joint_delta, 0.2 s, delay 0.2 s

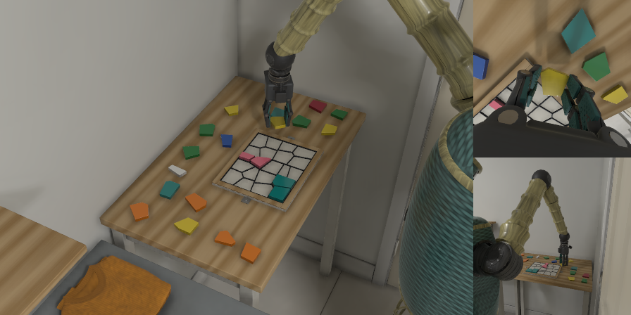R joints 138 -1 -10 107 14 -31 34, 719 -299 63, 1 -1 -100, -78 -62 0, 49. Torso joints 635. Base. Camera 28 978 1173, 41 -63 -66, -84 -55 -1

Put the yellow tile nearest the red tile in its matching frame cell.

R507394523539635507704498 B500500500
